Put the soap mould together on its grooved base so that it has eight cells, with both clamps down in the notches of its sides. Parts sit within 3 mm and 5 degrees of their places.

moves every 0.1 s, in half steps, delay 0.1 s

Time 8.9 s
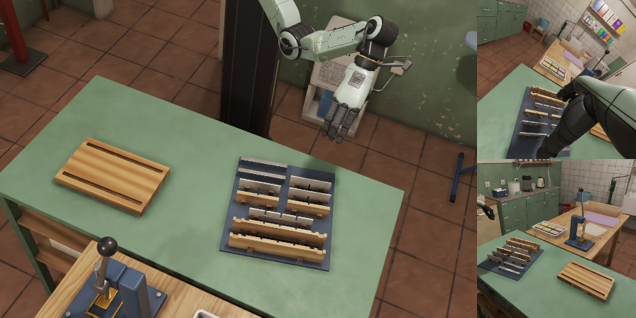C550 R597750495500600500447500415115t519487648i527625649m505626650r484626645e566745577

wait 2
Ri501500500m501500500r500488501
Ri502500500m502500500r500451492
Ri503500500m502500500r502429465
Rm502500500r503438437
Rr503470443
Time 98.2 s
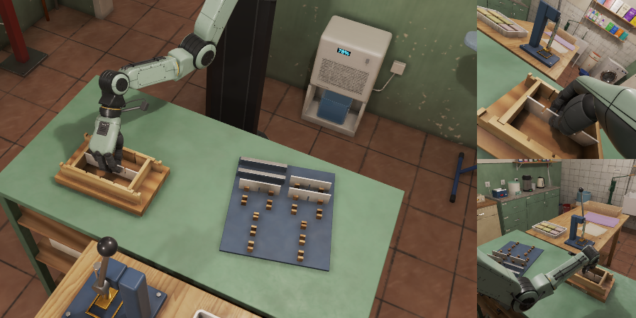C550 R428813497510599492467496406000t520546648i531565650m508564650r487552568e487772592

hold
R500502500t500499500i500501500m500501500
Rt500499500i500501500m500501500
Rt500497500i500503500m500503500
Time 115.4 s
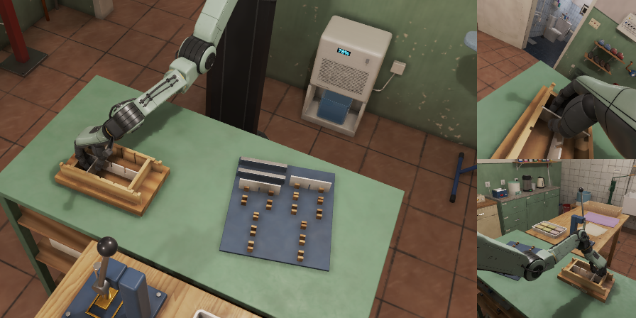C550 R410812497496600491407500537014t519540649i531573650m509573650r487548579e487757568

R553444498500480500500m499499500
R577462497500472500500
R595484496500466500500
R601498494500462498500
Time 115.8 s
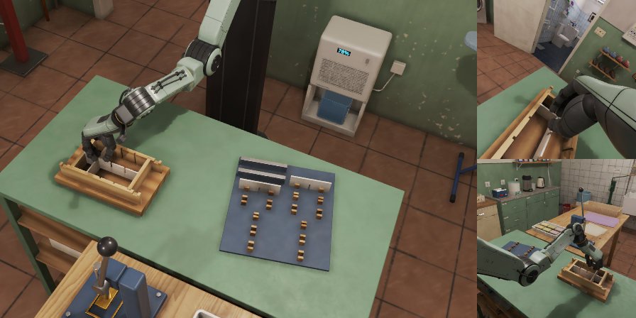C550 R421801496497599489403500524014t519540649i531573650m508573650r487548579e493764573

R601502494500462498500
R599502494500462500500
R601502494500462500500
R601500494500462498500
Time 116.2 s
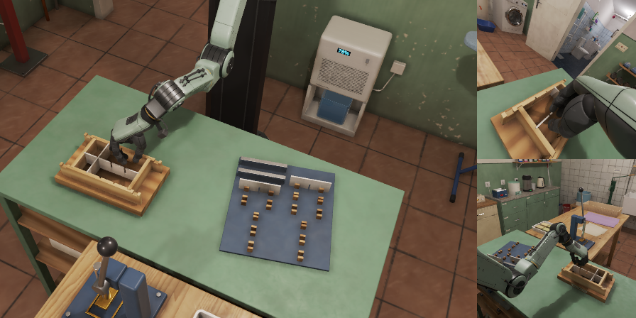C550 R443800495500599489400499496014t519540649i531573650m508573650r487548579e504773582

R599500494500464498500
R599502494498464498500
R601502496498462498500
R601502496500462498500
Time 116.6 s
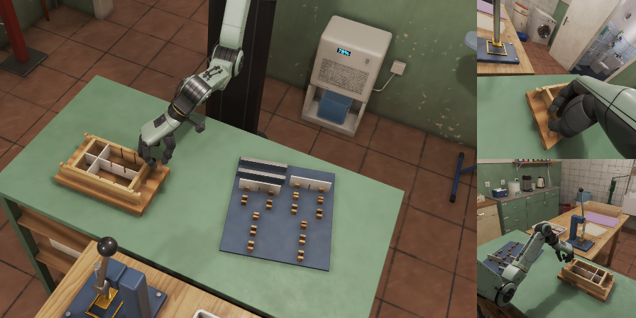C550 R465800494503599489405499468014t519540649i531573650m508573650r487548579e513778590

R599502494500462498500
R600502492500462498500
R599504494500462498500
R599506494498462498500
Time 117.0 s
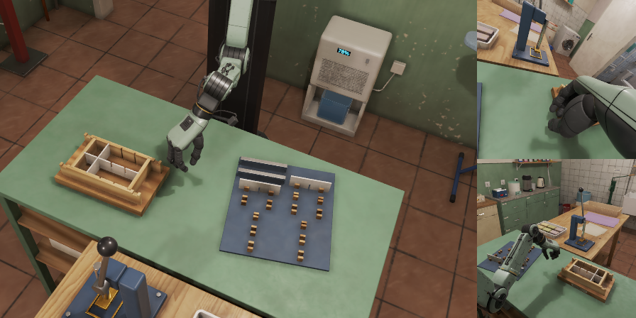C550 R487801492506599490418499442014t519540649i531573650m508573650r487548579e519781596

R601508494499464496500
R601508494500464496500
R599510494500462498500
R599512494498462498500
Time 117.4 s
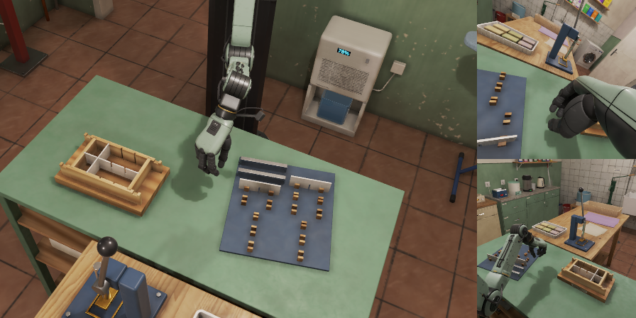C550 R510802491509599492437500422014t519540649i531573650m508573650r487548579e523783600

R599510494498462498500
R599508494500462498500
R597510494500464498500
R588516493500468496500
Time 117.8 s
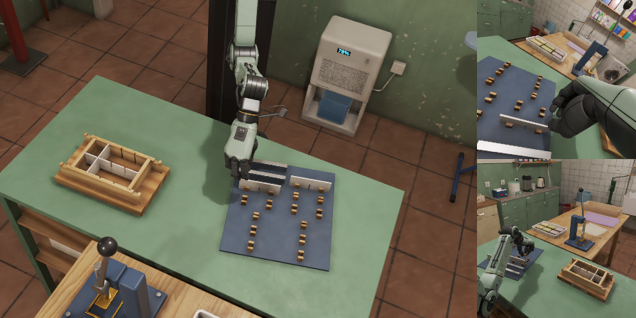C550 R532804490511599495462500407014t519540649i531573650m508573650r487548579e527783601

R573520495500474496500
R547520496498482498500
R524518499498490498500
R508514499
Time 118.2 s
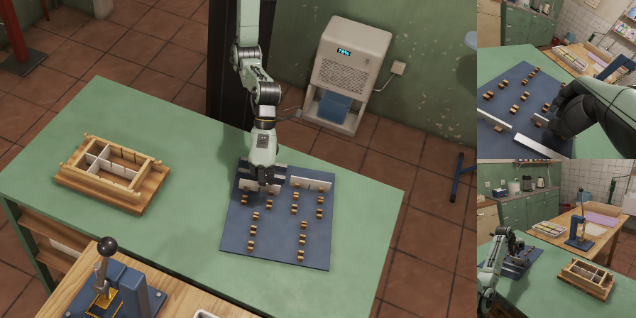C550 R548808489513599498482500402014t519540649i531573650m508573650r487548579e529783600

R502510498
R500504498500500500500
R500500500
hold
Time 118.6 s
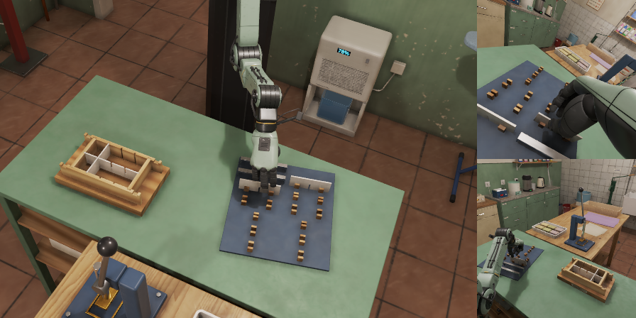C550 R549810489513599498483500401014t519540649i531573650m508573650r487548579e529783601

hold
R498514500
R496528500
R498534502
R500532500
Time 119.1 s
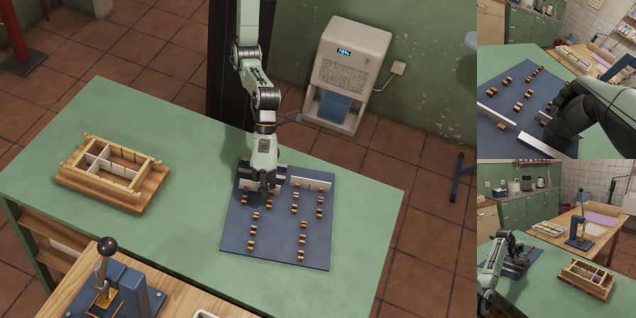C550 R549813489513599498483500401014t519540649i531573650m508573650r487548579e529783602

R500524500
R500514502
hold
hold
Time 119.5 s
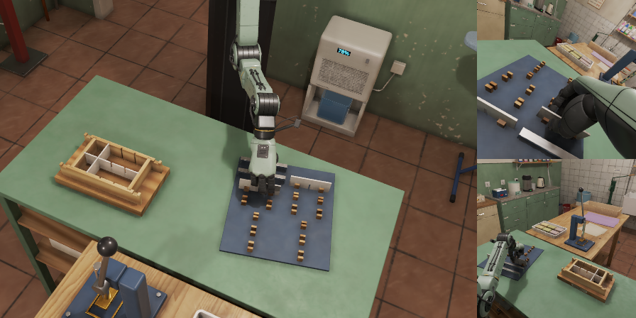C550 R549819489513599498483500401014t519540649i531573650m508573650r487548579e529784603

Rt500502500i500498500m500497500
Rt500505500i500495500m500494500
Ri500495500
Rt500505500i500494500m500494500
Rt500505500i500494500m500494500
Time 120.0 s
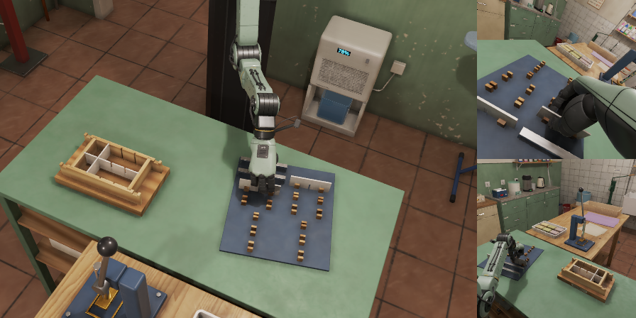C550 R549819489513599498483500401006t519543649i531569650m508568650r487548579e529784603

Rt500505500i500494500m500499499
Rt501502499i500498499m500498498
Rt501506497i499498498m500496497r500501499
R500502500t501510496i499496497m500494497r500500496
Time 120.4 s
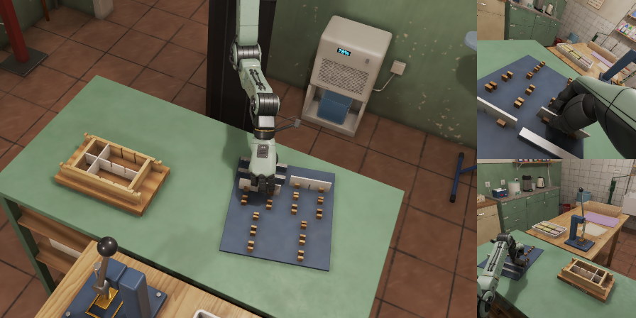C550 R549818489513599498483500401001t519545649i531565651m508566650r487548579e529784603

hold
Rr500500496
R500498500r500500497
R500494500r500500497
